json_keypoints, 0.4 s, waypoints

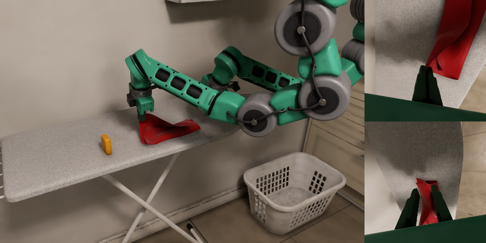R 372 143 953, 47 -5 -88, -87 11 -47, 29. L 492 339 941, 30 -16 -94, -91 26 -33, 2. Base. Camera -310 908 1453, 64 -61 -47, -69 -72 0
{"right": {"points": [315.9, 148.7, 1059.3, 393.7, 140.3, 965.0, 350.8, 145.8, 941.9]}, "left": {"points": [456.5, 358.9, 1053.7, 482.2, 342.3, 937.2, 502.0, 336.7, 944.4]}, "base": [0.0, 0.0, 0.000]}

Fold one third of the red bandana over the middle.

{"right": {"points": [312.2, 154.2, 1047.1, 396.7, 163.7, 959.0, 355.5, 160.6, 932.8]}, "left": {"points": [453.6, 370.5, 1058.1, 479.9, 340.6, 944.5, 497.9, 335.4, 951.8]}, "base": [-0.1, -0.1, 0.000]}
